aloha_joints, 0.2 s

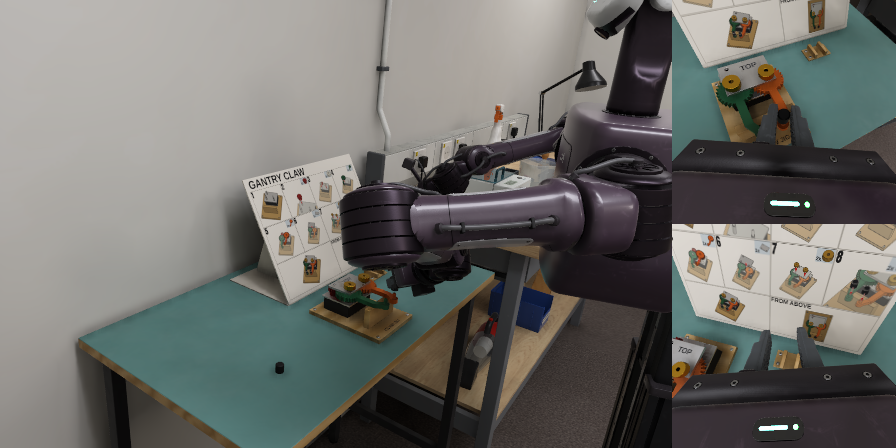R joints 119 97 -139 132 -25 -36 -81, 493 -326 149, 77 1 -64, 1 -100 0, 31. L joints 85 26 -118 124 -11 -50 -77, 396 -103 105, 54 -59 -61, -74 -68 0, 15. Torso joints 737. Base. Camera 229 920 604, 27 -90 -35, -95 -31 6
[1.491, 0.449, -2.063, 2.168, -0.192, -0.865, -1.337, 0.14, 2.080, 1.695, -2.418, 2.298, -0.441, -0.623, -1.411, 0.29, 0.737, 0.000, 0.000, 0.000]

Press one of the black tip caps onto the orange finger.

[1.488, 0.445, -2.067, 2.164, -0.184, -0.866, -1.342, 0.00, 2.080, 1.695, -2.418, 2.298, -0.440, -0.623, -1.411, 0.29, 0.737, 0.000, 0.000, 0.000]
